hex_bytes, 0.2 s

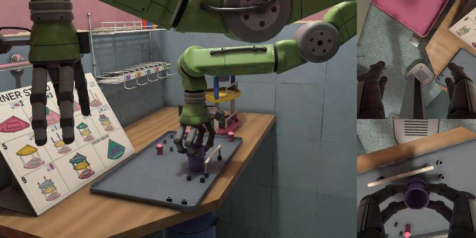R 37 355 907, 0 100 0, -60 0 -80, 31, tips 18 -23 131, 18 23 131, -18 23 131, -18 -24 131. L -182 140 516, 0 100 0, -10 0 99, 126, tips 18 74 147, 18 -74 147, -18 -74 147, -18 74 147. Base. Camera 409, -1 27 96, 100 4 0

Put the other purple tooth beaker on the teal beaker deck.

800800800800800800E048008197F68007C17E38007BB7E280082C7ED800800800800800800000800800800800800800800800800800800800800800800
